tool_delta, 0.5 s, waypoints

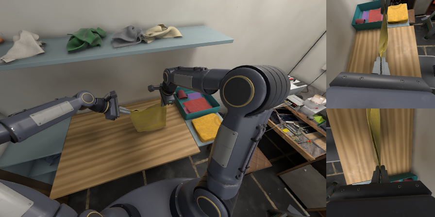R -2 490 491, -20 96 21, -28 -26 93, 3. L -196 494 433, 56 74 38, 28 26 -92, 2. Base. Camera 1570, 0 73 68, 100 0 0

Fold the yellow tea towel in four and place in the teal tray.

R494510440505502501503 L549490464496500497499 B500500500
